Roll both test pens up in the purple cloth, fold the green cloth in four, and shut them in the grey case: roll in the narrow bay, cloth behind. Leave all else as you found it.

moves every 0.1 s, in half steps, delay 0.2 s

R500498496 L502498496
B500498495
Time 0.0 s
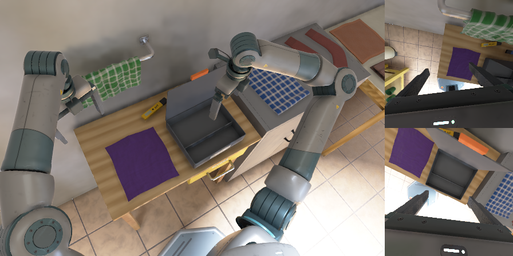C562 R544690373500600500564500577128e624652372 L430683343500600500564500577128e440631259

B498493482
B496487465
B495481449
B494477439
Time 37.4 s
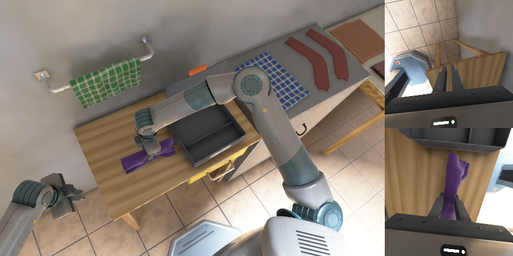C562 R478746348495600498548500412032e560641362 L420740302511597522452486587014e403668203

R631488535500494500500e613478535
R635494533e615484533
R635496533500494498500e618490531
R634498531e620494526
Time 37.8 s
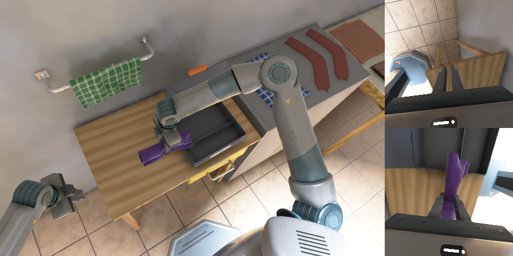C562 R498742354495600498550501414032e579635368 L420740302511597522452486587014e403668203

R634498531498494498500e631518533
R636498531e639530532
R633500533500494500500e642540530
R627506536e638554526
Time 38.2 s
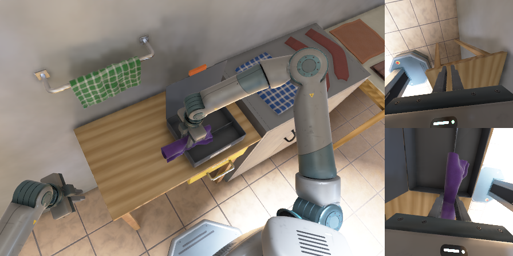C562 R519742360495600497553500415032e601636373 L420740301511597522452486587014e403668202

R613514535
R588520534500498498500
R564522529e566546513
R536514518e535534510
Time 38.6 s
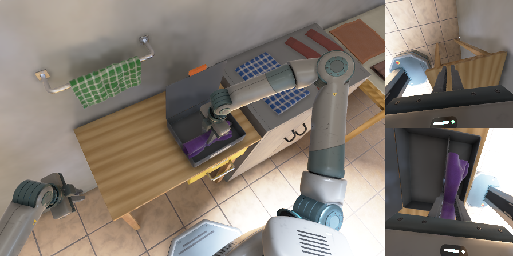C562 R539743366495600497555501416032e623644377 L420740302511597522452486587014e403668202

R517506508
R506500501
hold
hold
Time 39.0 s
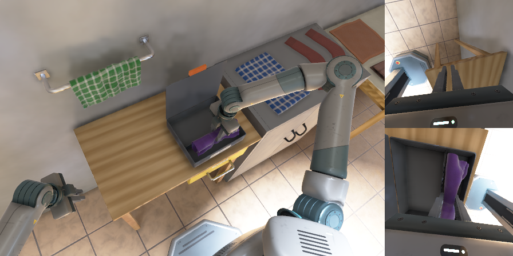C562 R546746369496600497555500416032e628648378 L420740302511597522452486587014e403668202

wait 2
R503512494
R505526487
R506544483e494536515
R508554483e496554521
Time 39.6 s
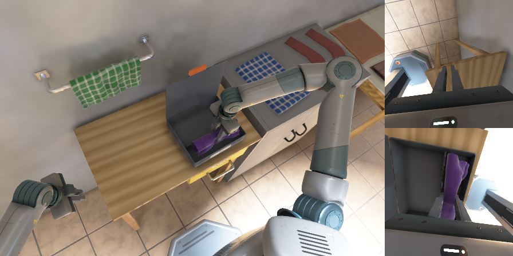C562 R546747369496600497555500416032e627649378 L420740302511597522452486587014e403668202

R507558487
R507556491
R505548493
R504538496
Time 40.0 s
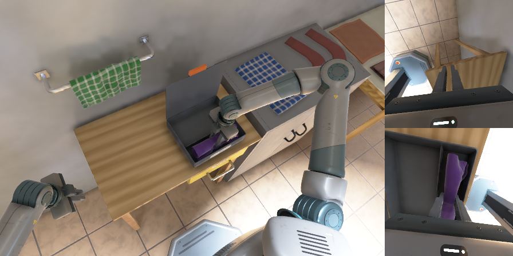C562 R546756367496600497555500416032e627657381 L420740302511597522452486587014e403667202

R502524498
hold
hold
R504498498
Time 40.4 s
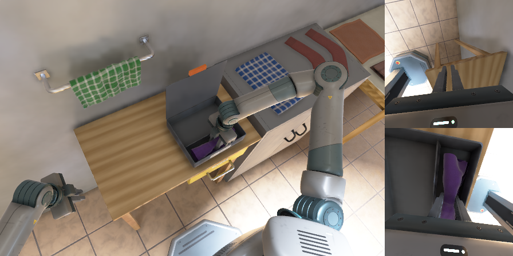C562 R547762366496600497555500416032e626660382 L420740302511597522452486587014e403667202

hold
hold
hold
R502498500500500500510 L502498498500500500530
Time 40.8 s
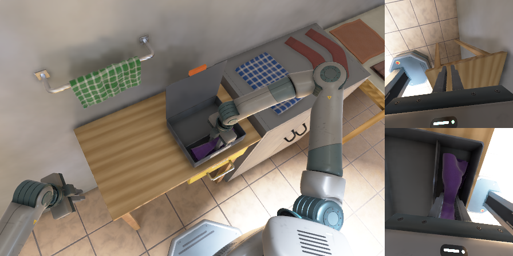C562 R547762366496600497555500416032e626660382 L420740302511597522452486587014e403667202

hold
hold
hold
R502498498
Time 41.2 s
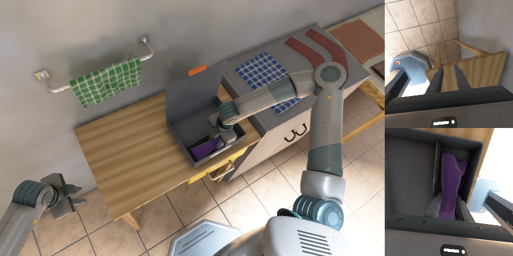C562 R547762366496600497555500416042e626660382 L420740301511597522452486587044e403668202

R502482498
R502460498
R502430500
R500406500e516450480
R490388503502500504500e515442476
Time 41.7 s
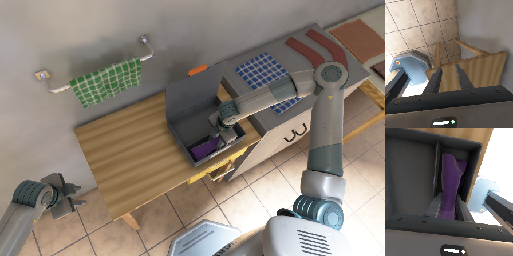C562 R547759366496600497555500416042e627657381 L420740301511597522452486587044e403668202

R479380506507500505500e509438475 L502496500
R457380513511498511500e497442476 L503484512504500502500
R436382519518498516500e485442478 L503464526511500505500
R420386525523498522500e477444478 L504438548519500510500
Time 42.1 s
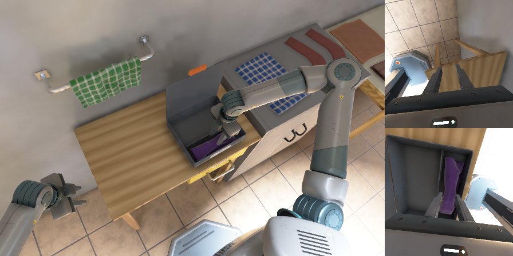C562 R544741367494600499555503416042e630648377 L420740301511597522452486587044e403668203

R412386526525498523500e473446479 L503414564526498513500
R410386526525498525500e469448477 L503400576530498515500
R409386529525498525500e467450478 L503392580532498514500
R407388529527498525500e465452478 L503388582532500516500
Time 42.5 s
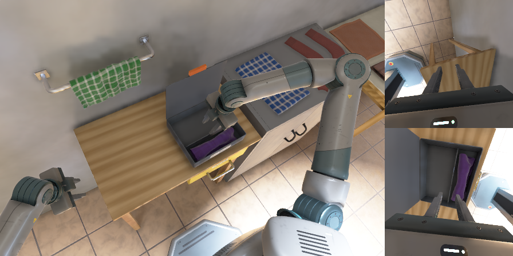C562 R531722371482598511555519419042e626638373 L420730309506595532453475585044e404664204

R405390529527496527500e463456478 L506386584532500516500
R402394527527496527500 L504386584532500516500
R402396527527496527500 L506386584532500516500
R401400530529498529500 L505386582532500516500e510464531
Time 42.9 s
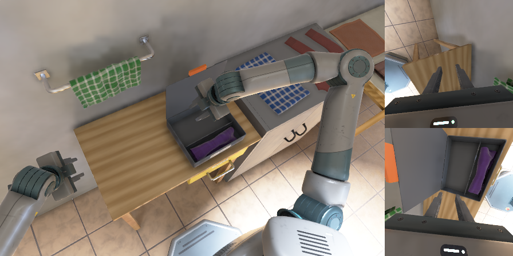C562 R516704376469592525552538424042e620630370 L421712323498588548456456578044e405657208

R399402530529498529500 L505386582534500516500e512462533
R397404530530498531500 L505386582534500516500e514460535
R395408530532496531500 L505384582534500516500
R395412528532496531500 L505384582532500516500
